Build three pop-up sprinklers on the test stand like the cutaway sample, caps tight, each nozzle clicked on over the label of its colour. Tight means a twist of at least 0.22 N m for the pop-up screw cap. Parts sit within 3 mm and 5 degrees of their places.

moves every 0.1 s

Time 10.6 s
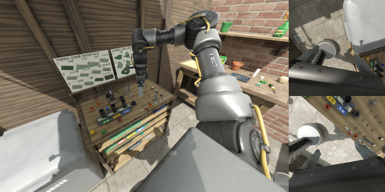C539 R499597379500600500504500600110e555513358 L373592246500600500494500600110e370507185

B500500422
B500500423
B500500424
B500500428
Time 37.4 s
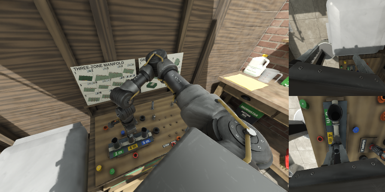C539 R481644327500600500447500585018e520546364 L372592245500600500494500600110e370507185

hold
hold
hold
R500500500500500500511
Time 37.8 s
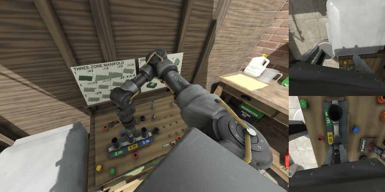C539 R481644327500600500447500585018e520546364 L372592245500600500494500600110e370507185

hold
hold
hold
hold
hold
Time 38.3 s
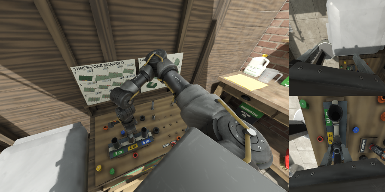C539 R481644327500600500447500585029e520546364 L372592245500600500494500600110e370507185

R500494500
R501483500
R496478504500499500511
R489482511500497500500
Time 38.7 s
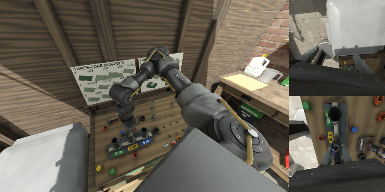C539 R480638328500600500447500585029e521541364 L372592245500600500494500600110e370507185

R479489521500496500500e498490497
R471496530500496500500e493494496
R465503536500497500500e488501496
R465510537500497500500e483507495
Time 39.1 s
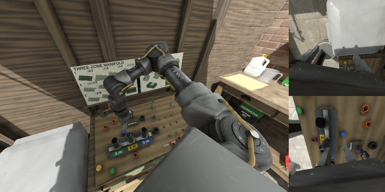C539 R469636340500600500442500582040e518539363 L372592245500600500494500600110e370507185

R465515536500497500500
R466518535500497500500
R466522534500497500500
R467524533501497501500
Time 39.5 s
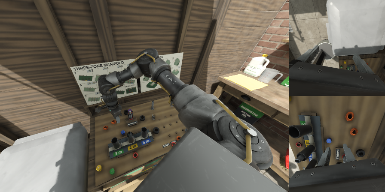C539 R454643355501600499438501579040e508545360 L372592245500600500494500600110e370507185

R469527532501497501500
R471530530501497500500
R477529523501497500500
R486525513501497501500
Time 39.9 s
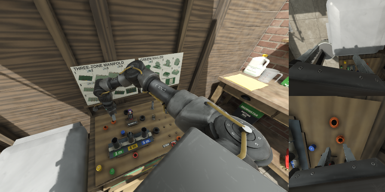C539 R443654367501600499435501576040e495556353 L373592245500600500494500600110e370507185

R494518506
R499509502501499500500
hold
hold
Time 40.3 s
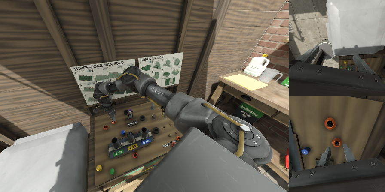C539 R441659369500600500433500574040e492560351 L372592245500600500494500600110e370507185

hold
hold
hold
hold
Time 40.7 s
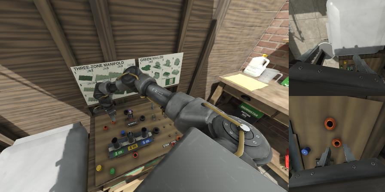C539 R441659369500600500433500575040e493560351 L372592245500600500494500600110e370507185

R500509500
R499519500500500501500
R499523500
R499520500
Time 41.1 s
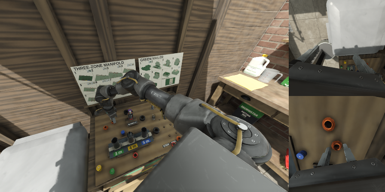C539 R441667369500600500433500575040e492565350 L372592245500600500494500600110e370507185

R500513499
R501505500500500500480
hold
R500500500
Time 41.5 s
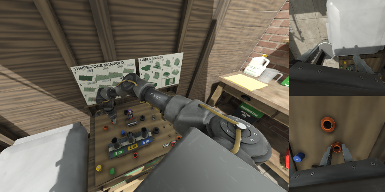C539 R441669369500600500433500575025e491568349 L372592245500600500494500600110e370507185

hold
hold
hold
R501500500500500500495
R501497500
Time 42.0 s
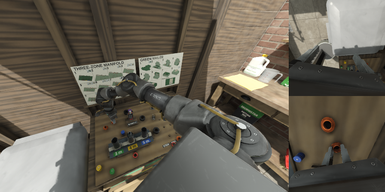C539 R441669369500600500433500575023e491568349 L372592245500600500494500600110e370507185

R501491499500498500500
R503482497500489500500
R507474492500478500500
R516467484500470500500
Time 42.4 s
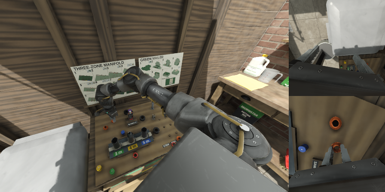C539 R443660366500600500419499558023e494561352 L373592245500600500494500600110e370507185

R524464477500466500500
R529466471499467500500
R532468468499469499500
R533472467499472499500
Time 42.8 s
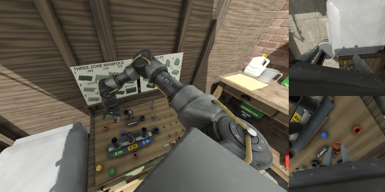C539 R455646354499600500401499515023e505545358 L372592245500600500494500600110e370507185

R533472467499472499500
R533473466499472499500
R533474465500471500500e519472501
R534475465500469500500e518471499
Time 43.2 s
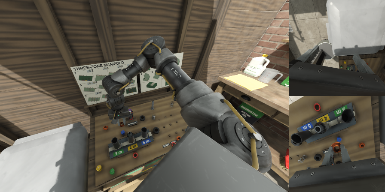C539 R469635339499600500404499472023e515533360 L372592245500600500494500600110e370507185

R534477467499468499500
R529483471499466499500
R523489477500466499500
R514496486500472499500
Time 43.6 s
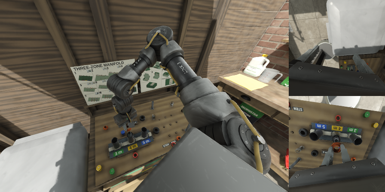C539 R480628328500600500428500430023e520525359 L372592245500600500494500600110e370507185

R506500494499481499500
R501501498499490500500
hold
hold
hold
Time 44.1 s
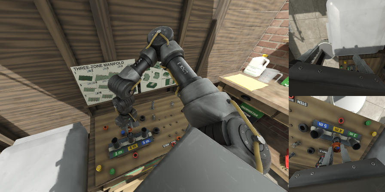C539 R481629327500600499438500422023e521525359 L372592245500600500494500600110e370507185

hold
hold
hold
R501507500
R501513499501500500500
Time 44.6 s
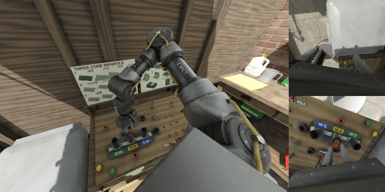C539 R481631327500600500438500422023e521525359 L372592245500600500494500600110e370507185

R501517499e490510500
R501518500
R500517500
R500515500
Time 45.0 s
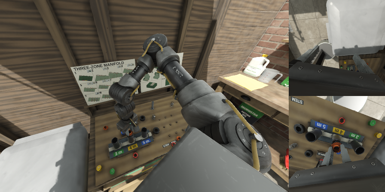C539 R481638327500600500438500422023e517531360 L372592245500600500494500600110e370507185

R500515500
R501516500e498519504
R500511500e500518504
R500505500e503513504
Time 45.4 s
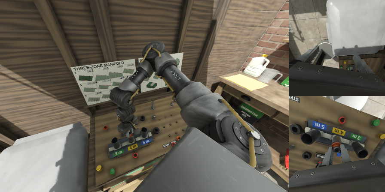C539 R481643327500600500438500422023e517538362 L372592245500600500494500600110e370507185

hold
hold
R500501500
hold
R500501500500500499511
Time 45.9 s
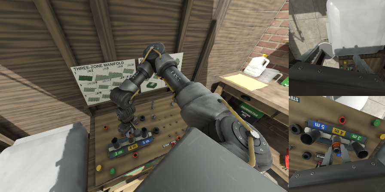C539 R481643327500600500438500422023e517539362 L372592245500600500494500600110e370507185

hold
hold
hold
R500498500
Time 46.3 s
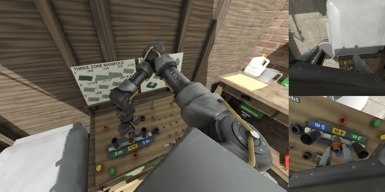C539 R481643327501600500438501422034e517539362 L372592245500600500494500600110e370507185

R500489500
R501479501500498500529
R502478506500487500500
R505485513500475500500
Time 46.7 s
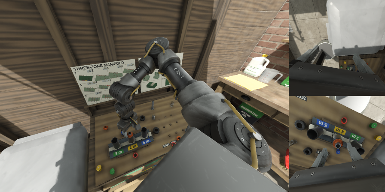C539 R482636329501600501448501414063e520534362 L372592245500600500494500600110e370507185

R510491526500467500500
R515497539500464500500e535496508
R517506547500465500500e539504510
R518513549500468500500e540519512
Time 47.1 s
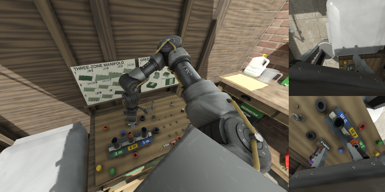C539 R488636346500600501496501400063e533533365 L372592245500600500494500600110e370507185

R518518548500470500500e537524511
R517523547500470500500e532528509
R517526546500470500500e525526506
R516529544501469500500e518526504
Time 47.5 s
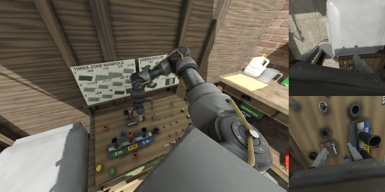C539 R496646366500600500539500408063e547544368 L372592245500600500494500600110e370507185

R514532540501467500500e512526503
R512533533500466500500
R508528521500471500500
R503520509501480501500
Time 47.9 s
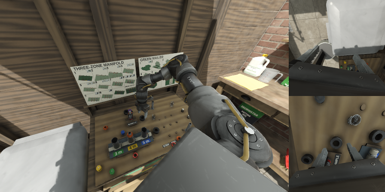C539 R500659377500600500574500433063e549553369 L372592245500600500494500600110e370507185

R500510502501489501500
hold
hold
hold
R500500500
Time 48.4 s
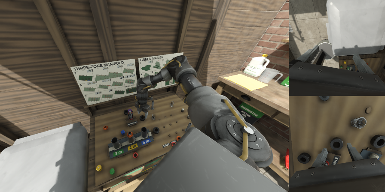C539 R500660378499600500578501438063e549554369 L372592245500600500494500600110e370507185

hold
hold
R499510499500500499500
R499520500
R499524500
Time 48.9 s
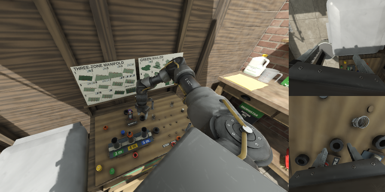C539 R500664378500600500578500438063e547557370 L372592245500600500494500600110e370507185

R499521500
R500514500e499515500
R500506500e502512500
hold
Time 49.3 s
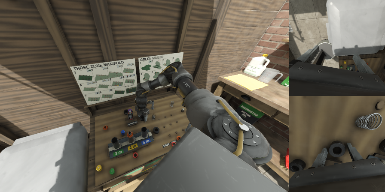C539 R500671378500600500578500438063e547563369 L372592245500600500494500600110e370506185

hold
hold
R500500500500500500479
hold
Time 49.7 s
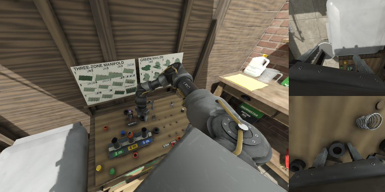C539 R500671378500600500578500438059e547563369 L372592245500600500494500600110e370507185

hold
hold
hold
hold
R500493500500500500495
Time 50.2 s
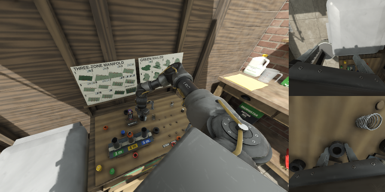C539 R500671378500600500578500438047e547563369 L372592245500600500494500600110e370507185

R500482500
R499470497500497500500
R498462491500492500500
R494459482500488500500
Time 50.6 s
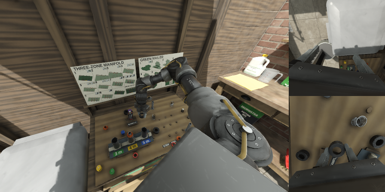C539 R499657375500600501583501444047e549556369 L372592245500600500494500600110e370507185

R489461470499486499500
R486465461499486499500
R484469457500486500500
R484473455500487500500
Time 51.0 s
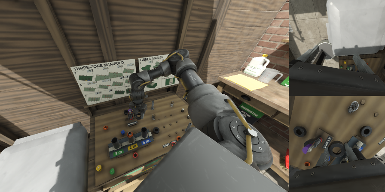C539 R493643359500600501593500462047e547546369 L372592245500600500494500600110e370507185

R484476453499487499500e474481496
R483479452499487499500e468481494
R482481451499486500500e464483491
R483486453499485500500
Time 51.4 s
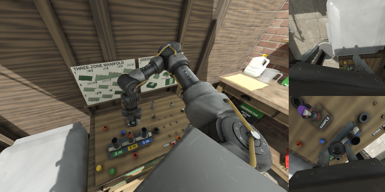C539 R485634339500600501598500482047e534539366 L372592245500600500494500600110e370507185

R485493458500484500500
R489499467500485500500
R494502482499489500500
R497503493499493500500
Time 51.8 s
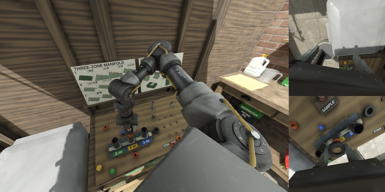C539 R481633327501600500600499501047e522537363 L373592245500600500494500600110e371507185

hold
hold
hold
hold
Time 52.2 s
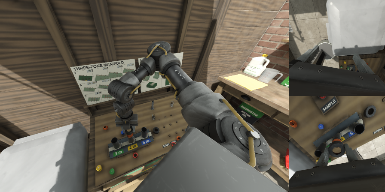C539 R481634327501600500600499502047e521538363 L372592245500600500494500600110e370507185

hold
hold
hold
R501510500
R500521500500499501500
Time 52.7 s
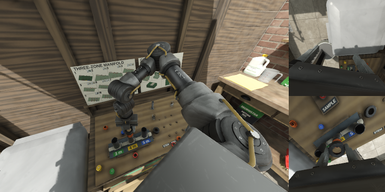C539 R481635327501600500600499502047e521539363 L372592245500600500494500600110e370507185

R500525500
R501522501
R501514501
R500506500
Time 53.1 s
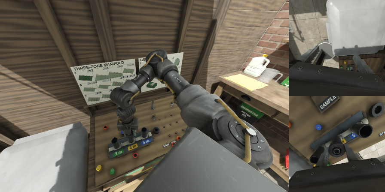C539 R481644327500600500600500503047e520547364 L372592245500600500494500600110e370507185

hold
hold
hold
R500501500500522500500
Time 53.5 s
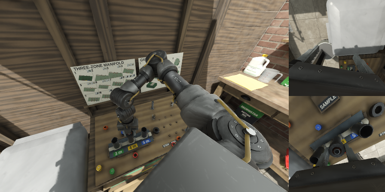C539 R481644327500600500600500503047e520547364 L372592245500600500494500600110e370507185

R500501500500545500500e501501501
R500501500500554500500
R500501500500554500500
R500501500500554500500e501503501
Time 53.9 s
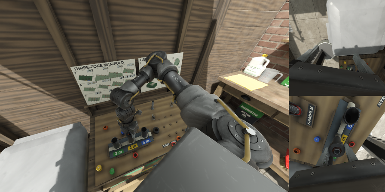C539 R481644328500600500578500438047e520548365 L372592245500600500494500600110e370507185

R500501500500555500500
R500501500500555500500e501501501
R500501500500555500500
R500501500500555500500
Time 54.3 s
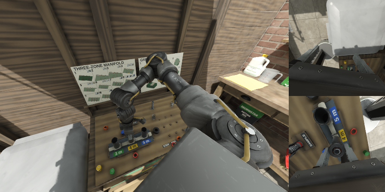C539 R481645328500600500510500400047e520548365 L372592245500600500494500600110e370507185

R500501500500555500500e500502500
R500502500500554500500
R500502500501555500500
R500502500500555500500
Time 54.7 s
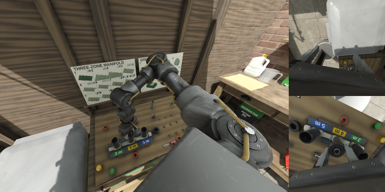C539 R481644328500600500436500424047e521549365 L372592245500600500494500600110e370507185

R500502500500555500500e498501499
R500502500500554500500
R500502500500555500500
R500502500500555500500
